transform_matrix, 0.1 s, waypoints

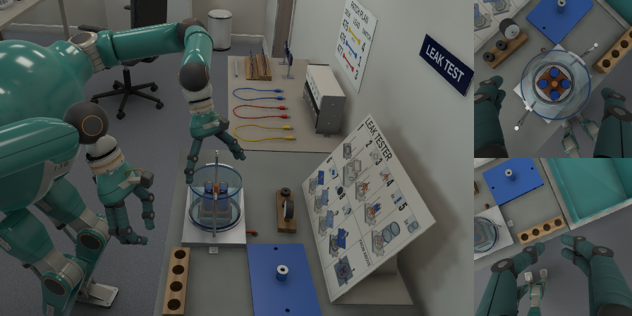R 518 -302 210, 37 -4 -93, -9 -100 1, 24, tips 0 -21 146, 12 20 147, -12 20 146. L 577 -8 166, 33 -23 -92, -55 -84 1, 126, tips 0 84 140, 12 -82 142, -12 -82 141. Base. Camera 797 -786 775, -17 80 -58, 97 25 6
right matrix: 0.925 -0.086 0.370 0.518 -0.076 -0.996 -0.041 -0.302 0.372 0.009 -0.928 0.210; gripper: 0.024; thumb: 0.000 -0.021 0.146; index: 0.012 0.020 0.147; middle: -0.012 0.020 0.146
left matrix: 0.769 -0.548 0.329 0.577 -0.497 -0.836 -0.232 -0.008 0.402 0.015 -0.915 0.166; gripper: 0.126; thumb: 0.000 0.084 0.140; index: 0.012 -0.082 0.142; middle: -0.012 -0.082 0.141
base: 0.000 0.000 0.000

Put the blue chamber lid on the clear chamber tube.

right matrix: 0.925 -0.086 0.370 0.518 -0.076 -0.996 -0.041 -0.302 0.373 0.010 -0.928 0.210; gripper: 0.025
left matrix: 0.764 -0.557 0.325 0.572 -0.505 -0.830 -0.235 0.006 0.400 0.015 -0.916 0.180; thumb: 0.000 0.085 0.139; index: 0.012 -0.083 0.141
base: 0.001 0.000 0.000
